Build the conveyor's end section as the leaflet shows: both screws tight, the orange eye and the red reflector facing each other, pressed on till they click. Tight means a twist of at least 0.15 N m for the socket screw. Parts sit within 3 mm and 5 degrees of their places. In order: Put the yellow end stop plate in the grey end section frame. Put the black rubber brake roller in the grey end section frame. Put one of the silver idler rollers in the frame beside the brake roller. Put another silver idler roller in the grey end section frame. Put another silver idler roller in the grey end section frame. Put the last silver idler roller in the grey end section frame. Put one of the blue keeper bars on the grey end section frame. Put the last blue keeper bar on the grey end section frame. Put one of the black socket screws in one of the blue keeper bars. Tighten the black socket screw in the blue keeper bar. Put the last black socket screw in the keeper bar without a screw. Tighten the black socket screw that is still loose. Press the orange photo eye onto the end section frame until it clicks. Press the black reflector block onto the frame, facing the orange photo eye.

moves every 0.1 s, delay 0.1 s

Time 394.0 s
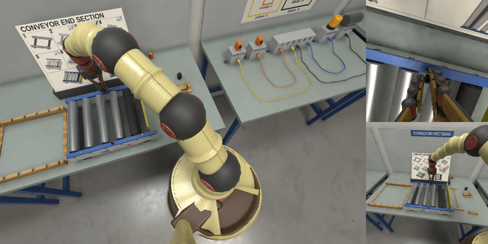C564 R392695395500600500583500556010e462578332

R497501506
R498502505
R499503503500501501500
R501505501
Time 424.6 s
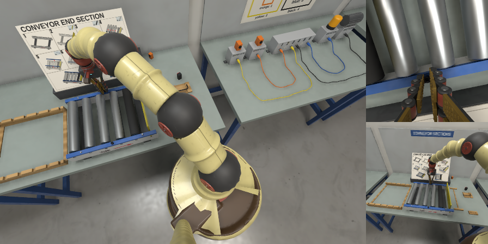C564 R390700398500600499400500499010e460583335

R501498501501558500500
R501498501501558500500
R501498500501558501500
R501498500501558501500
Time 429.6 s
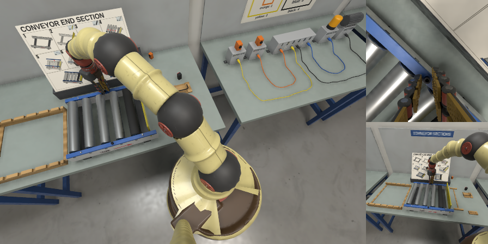C564 R390701397500600500543500590019e460583335

R501498500500466500500
R502498500500453500500
R502498500500447500500
R502498500500443500500
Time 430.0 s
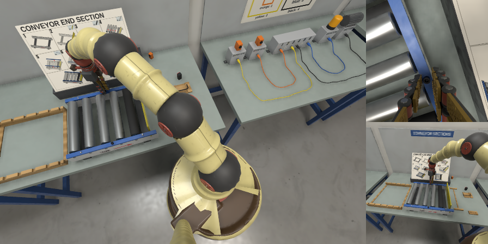C564 R390701397500600500493500600019e460583335

R501498500500442500500
R501498500500442500500
R502498499500444500500
R502498499500448500500
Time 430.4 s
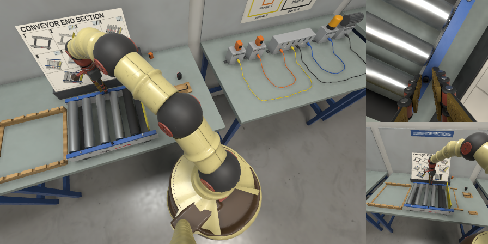C564 R390701398500600500421500561019e460583335

R502498500500455500481
R501498500500473500500
R502498500500489500500
hold
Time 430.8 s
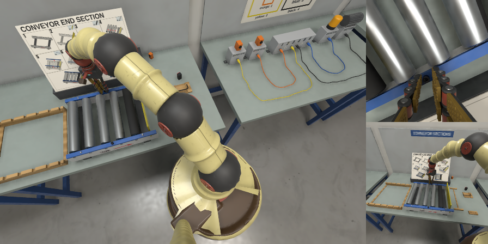C564 R390701398500600500401500513019e460583335

R502498499500502500500
R500498500500513501500
R501498500500524501500
R501498500500534500500
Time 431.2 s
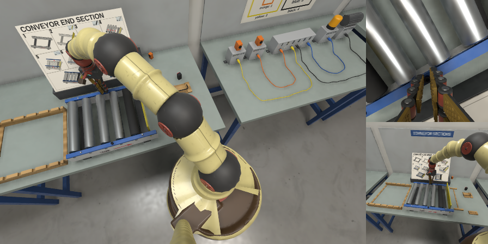C564 R390701397500600500403500523011e460583335

R500498500500539500500
R500498500500538500500
R500498500501534501500
R500498500501521501500
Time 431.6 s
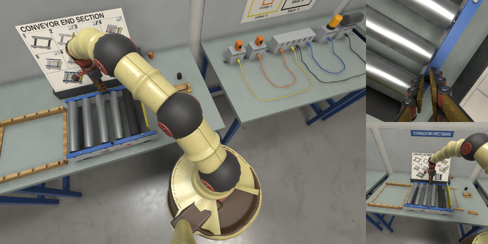C564 R390701397501600499428501569010e460584335

hold
hold
hold
R500498500500517500500
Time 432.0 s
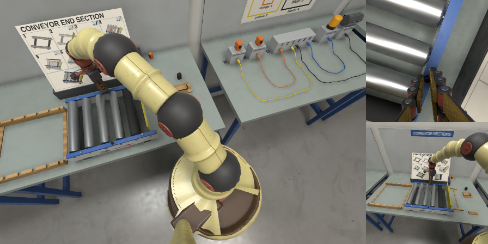C564 R390701397500600500437500578010e460584335

R500498500500534501500
R501497500500539501500
R501497500500534500500
R501497501500521500500
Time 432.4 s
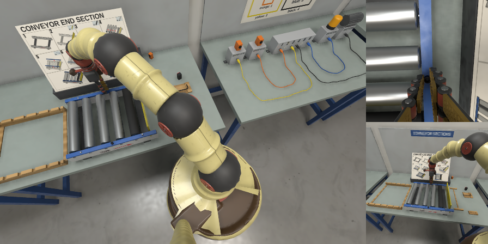C564 R390701397500600500475500597010e460583335

hold
hold
hold
R501497500500518500500
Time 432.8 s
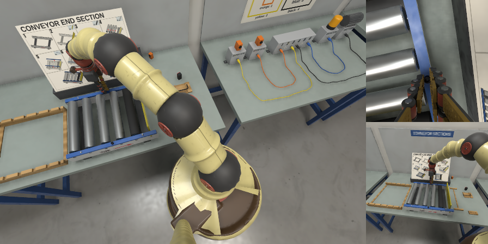C564 R390701397500600500487500599010e460583335

R501497500500535500500
R501497500500539501500
R501497500501535500500
R501497500500522500500
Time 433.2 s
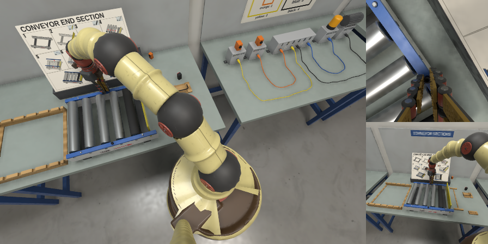C564 R390701397500600500530500595010e460583335

R501497500500509500500
hold
hold
R501497500501500501514
R501497500501500500509
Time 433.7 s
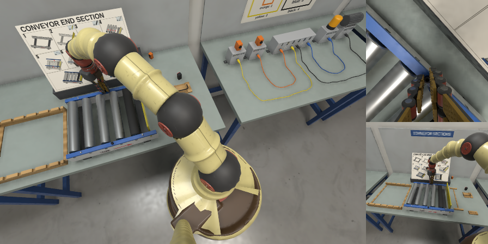C564 R390701397500600499542500591010e460584335

R501497500500500500500
hold
R502498500
hold
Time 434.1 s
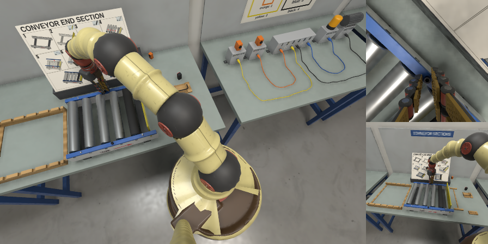C564 R390701397500600500543500590020e460583335

R502499500500497500500
R502498500500484500500
R501498500500468500500
R501498500500454501500
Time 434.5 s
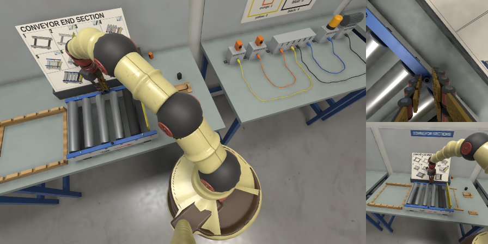C564 R390701398500600500534500594019e460584335

R501498499500447501500
R502498499500444500500
R502498499500443500500
R502498500500442500500
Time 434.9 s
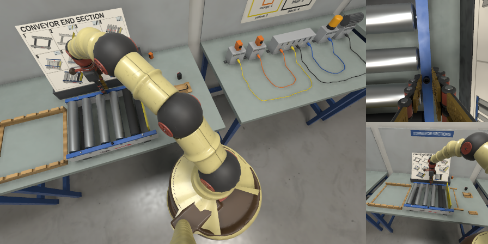C564 R390701397500600500462500593019e460583335

R502498500500443500500
R502498500500448500500
R501498500500456500481
R501498500500473500500
